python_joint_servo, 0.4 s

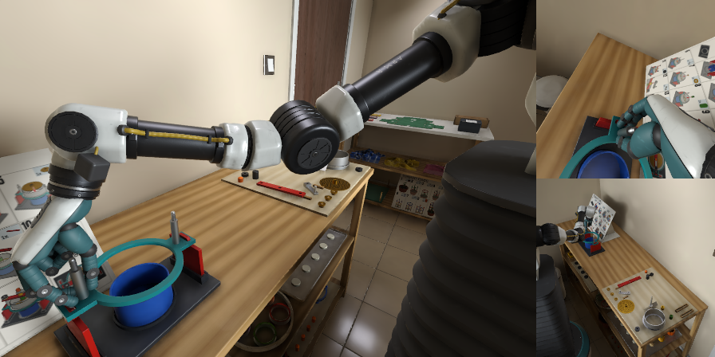R joints 46 26 54 34 -79 -13, 590 -430 123, -19 16 -97, 98 3 -19, 10, tips 15 35 124, 24 61 127, 6 58 123, -10 43 56, -22 41 51. Torso joints 389. Base. Camera 560 -50 425, -59 -69 -41, -77 64 2
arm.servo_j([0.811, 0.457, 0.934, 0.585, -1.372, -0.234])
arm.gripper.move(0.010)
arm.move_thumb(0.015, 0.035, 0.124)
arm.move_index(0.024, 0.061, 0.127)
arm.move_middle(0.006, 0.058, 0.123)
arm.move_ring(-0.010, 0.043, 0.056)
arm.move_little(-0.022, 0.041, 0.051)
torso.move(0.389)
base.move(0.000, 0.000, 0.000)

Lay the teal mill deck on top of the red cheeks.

arm.servo_j([0.821, 0.454, 0.919, 0.578, -1.371, -0.237])
arm.gripper.move(0.027)
arm.move_thumb(0.015, 0.025, 0.124)
arm.move_index(0.024, 0.072, 0.126)
arm.move_middle(0.006, 0.068, 0.124)
arm.move_ring(-0.010, 0.041, 0.060)
arm.move_little(-0.021, 0.041, 0.052)
